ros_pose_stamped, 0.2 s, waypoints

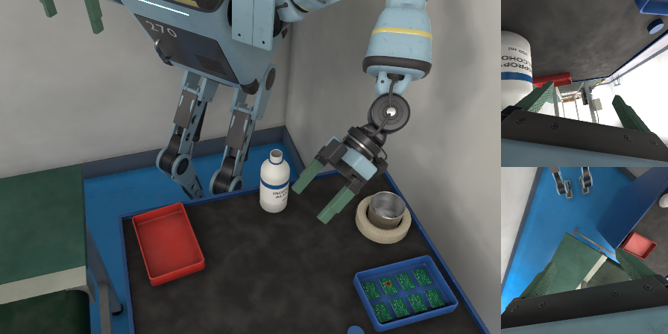R 432 14 1227, 0 0 -100, 0 100 0, 110. L 446 542 1013, 74 -33 -59, 61 69 38, 110. Camera 978 713 1699, -59 -33 -74, -49 87 0
right_pose: {position: {x: 0.4319, y: 0.0135, z: 1.2272}, orientation: {x: 0.000, y: -1.000, z: 0.000, w: 0.000}}
right_gripper: {position: 0.1100}
left_pose: {position: {x: 0.4464, y: 0.5418, z: 1.0131}, orientation: {x: 0.393, y: 0.801, z: 0.017, w: 0.452}}
left_gripper: {position: 0.1097}

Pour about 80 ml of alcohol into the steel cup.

right_pose: {position: {x: 0.4319, y: 0.0136, z: 1.2272}, orientation: {x: 0.000, y: -1.000, z: 0.000, w: 0.000}}
left_pose: {position: {x: 0.4185, y: 0.5235, z: 1.0122}, orientation: {x: 0.417, y: 0.792, z: -0.058, w: 0.441}}
